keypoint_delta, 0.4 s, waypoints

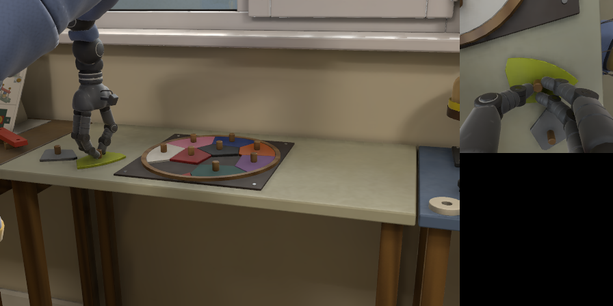R -362 428 1389, -1 100 1, -60 0 -80, 6, tips 0 -15 177, 15 17 179, -15 9 177. Base. Camera 455, -1 31 95, 100 2 0

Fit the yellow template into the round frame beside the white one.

R502470499492500497500500507t500503499i500495498m500501501 B500500500
